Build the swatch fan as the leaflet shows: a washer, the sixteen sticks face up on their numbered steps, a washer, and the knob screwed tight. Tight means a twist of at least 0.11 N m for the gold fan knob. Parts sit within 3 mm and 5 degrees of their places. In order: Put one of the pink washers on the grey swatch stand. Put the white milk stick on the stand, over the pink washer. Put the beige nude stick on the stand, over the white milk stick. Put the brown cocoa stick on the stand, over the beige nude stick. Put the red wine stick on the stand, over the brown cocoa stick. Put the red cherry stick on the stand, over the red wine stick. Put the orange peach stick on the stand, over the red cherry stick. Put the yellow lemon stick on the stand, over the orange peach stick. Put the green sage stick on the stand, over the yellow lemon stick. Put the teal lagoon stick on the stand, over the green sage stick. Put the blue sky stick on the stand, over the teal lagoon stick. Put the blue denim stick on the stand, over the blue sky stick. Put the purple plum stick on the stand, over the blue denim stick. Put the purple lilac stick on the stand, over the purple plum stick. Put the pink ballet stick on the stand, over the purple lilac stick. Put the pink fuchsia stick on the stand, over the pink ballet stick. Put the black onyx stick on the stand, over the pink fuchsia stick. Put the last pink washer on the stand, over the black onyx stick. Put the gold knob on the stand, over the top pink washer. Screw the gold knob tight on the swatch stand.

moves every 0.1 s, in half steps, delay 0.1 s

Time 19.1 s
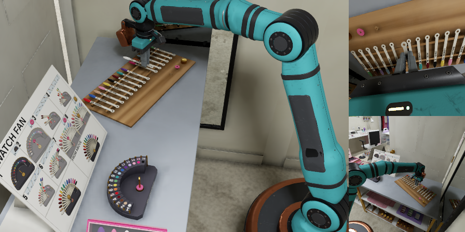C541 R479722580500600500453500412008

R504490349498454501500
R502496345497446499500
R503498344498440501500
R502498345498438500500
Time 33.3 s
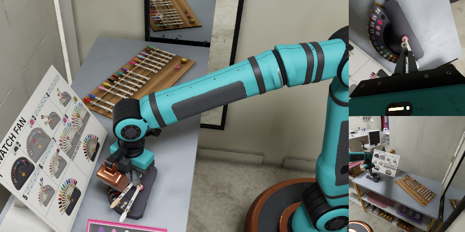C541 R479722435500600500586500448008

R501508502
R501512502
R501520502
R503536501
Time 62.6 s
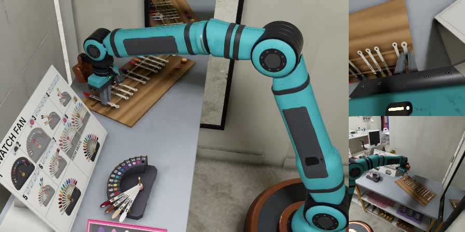C541 R448726529500600500451500413008

R588458407500470500500
R598478393500460500500
R600492383500452500500
R598496376500448500500
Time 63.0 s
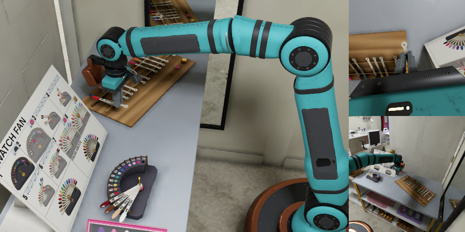C541 R462719514500600500467500406008

R587498369499448498500
R577498362500448498500
R560498356498448498500
R546498351498446500500
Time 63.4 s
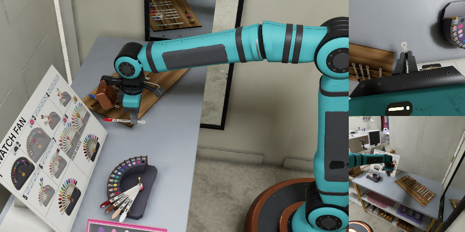C541 R476719492500600501497501400008

R525498346498446500500
R506498344498448500500
R491498342498454500500
R481498345498462500500
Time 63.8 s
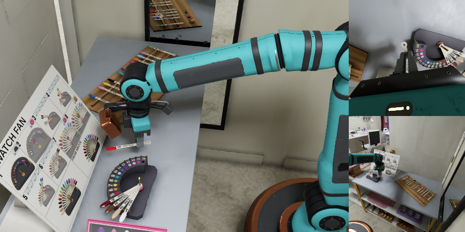C541 R480719463500600501531501405008

R478498360498472499500
R479500382498482499500
R486506413
R490510440
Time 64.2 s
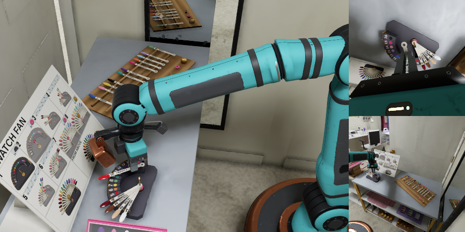C541 R477719444500600501543500410008

R494512466
R496512485
R500508496
hold
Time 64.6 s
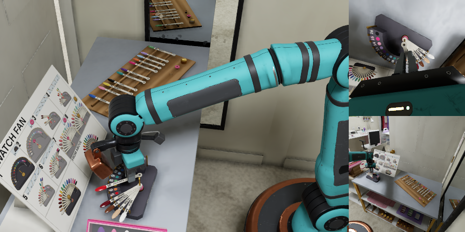C541 R476722438500600500544500410008

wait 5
R501498503
hold
hold
hold
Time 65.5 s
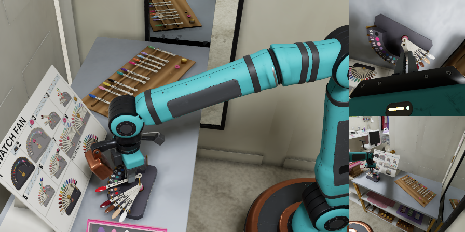C541 R476722438500600500544500410008

R503500499
R503502499
R503506499
R500508500
R500512500
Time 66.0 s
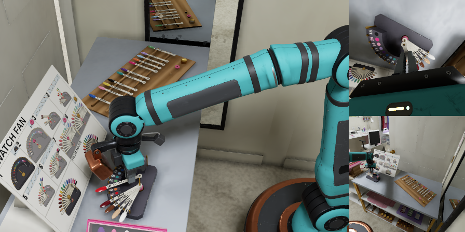C541 R476723438500600500544500410008

R502516501
R502528501
R502538501
R502542501
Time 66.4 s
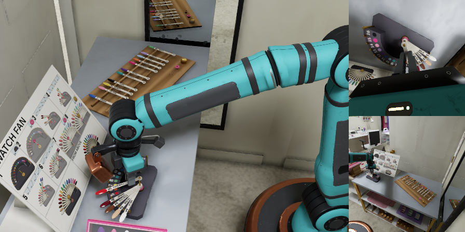C541 R476725438500600500544500410008

R500540500
R502524501
hold
hold
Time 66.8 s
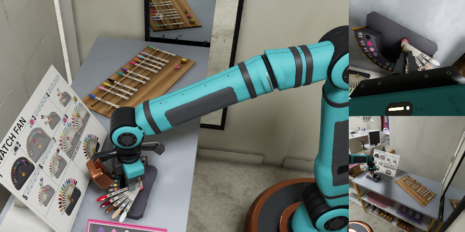C541 R476732438500600500544500410008

hold
hold
R502500501502500501510
R502500501502500501507
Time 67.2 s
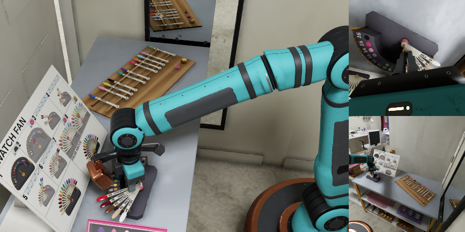C541 R476732438500600500544500410008

hold
R503498499
hold
R503486499
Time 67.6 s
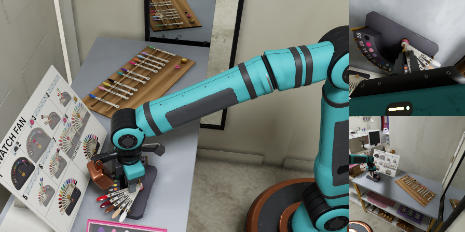C541 R476732438499600500544500410015

R502470501
R503444504
R503424508500500500503
R503430530
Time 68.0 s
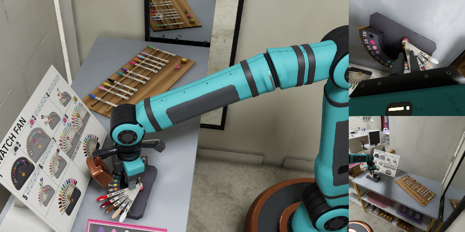C541 R476727438500600500544501410015

R504448560500502500500
R505474600500506500500
R507488628500510500500
R509494646500516500500
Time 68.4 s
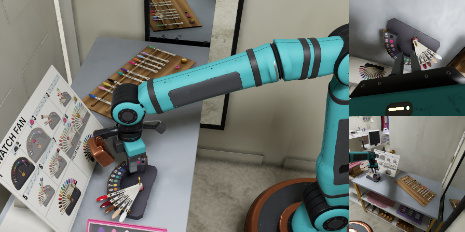C541 R476719449500600500542500409018

R511496652500520500500
R511498653500524500500
R511498654500528500500
R510498654503532499500
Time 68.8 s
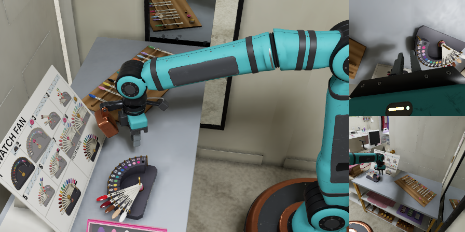C541 R478719475500600499531499405018

R510498653502534499500
R509498653502534499500
R509498653502534500500
R510498653502534500500
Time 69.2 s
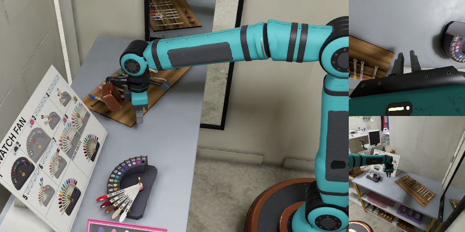C541 R479719500500600499512499401018

R509496654502534500500
R509498653502534500500
R509498652502534500500
R510498652502534500500
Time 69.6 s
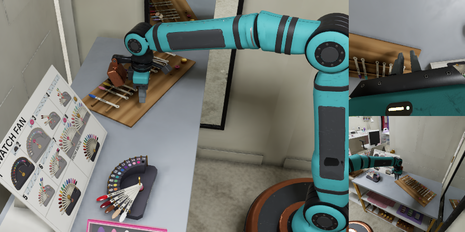C541 R480719526500600499492499400018

R510498654502534500500
R509498652502534500500
R509498653502534500500
R509498653502534499500
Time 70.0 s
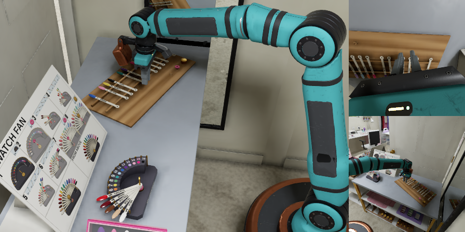C541 R482719552500600499473499404018

R510498652502532499500
R509498652502528499500
R508498651503522501500
R509502644503516501500
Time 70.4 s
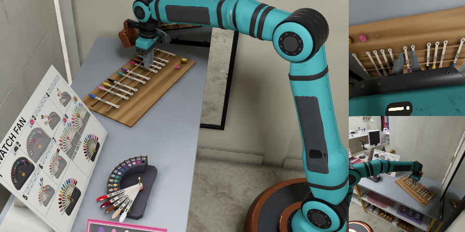C541 R483719581500600499454499411018

R509508632502512499500
R508526598502508499500
R505542562
R502546527
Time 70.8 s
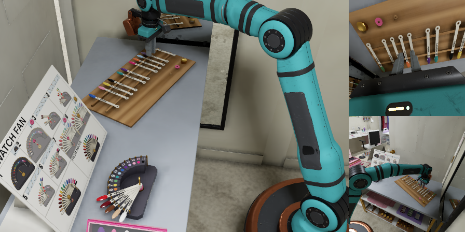C541 R484721599500600499449499414018

R501540509
R501524502
R502512499
hold
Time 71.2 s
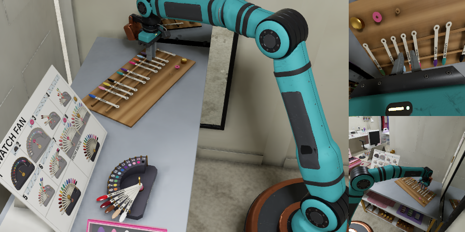C541 R484728601500600500449500414018

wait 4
R502496496
hold
hold
hold
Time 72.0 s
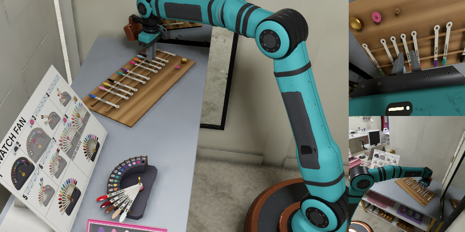C541 R484728601500600500449500414018

R507504496
R514514492
R517528490
R517538490
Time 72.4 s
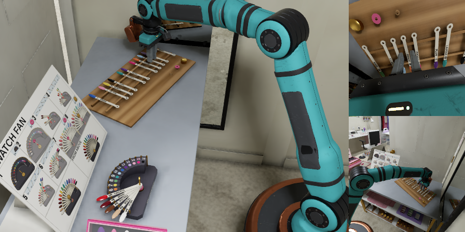C541 R485730600500600500449500414018

R512536493
R507526496
hold
R502502499500500500482
